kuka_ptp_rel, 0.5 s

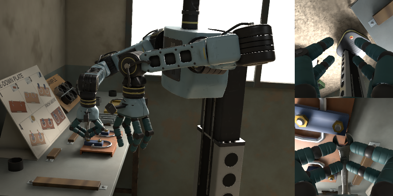R joints 59 33 -81 106 61 -95 82, 407 -106 34, 1 -11 -99, 98 -19 3, 18, tips 19 -18 108, 19 16 108, -19 11 109, -19 -9 109. L joints 3 105 -9 133 98 -76 158, 341 337 170, -1 1 -100, 47 -88 -1, 33, tips 19 25 131, 19 -25 131, -19 -25 131, -19 25 131. Torso joints 755. Base. Camera 591 1291 546, -28 -93 -24, -96 28 4

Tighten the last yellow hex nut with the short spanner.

R: PTP_REL {A1 1.11, A2 -1.77, A3 -1.11, A4 -1.33, A5 0.92, A6 -0.06, A7 1.73}
R: GRIP(3.7)
L: PTP_REL {A1 0.13, A2 0.06, A3 0.01, A4 0.01, A5 0.13, A6 -0.07, A7 -0.02}
L: GRIP(33.3)
